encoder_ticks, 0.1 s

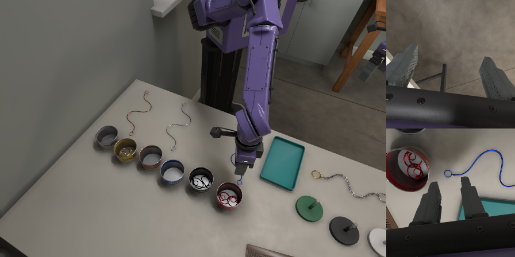R joints 128 -7 -32 83 54 -65 -72, 563 -392 98, 2 0 -100, -79 61 -2, 32. L joints 154 2 9 96 12 -69 30, 520 197 198, 0 0 -100, 0 100 0, 94. Torso joints 696. Camera 799 -687 753, -53 29 -80, 48 88 0
3500,1966,1680,2987,2664,1304,1223,32,3795,2066,2150,3139,2189,1269,2384,94,696

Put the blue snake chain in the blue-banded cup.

3564,1894,1737,3141,2664,1388,1203,32,3795,2066,2151,3140,2189,1270,2384,94,696
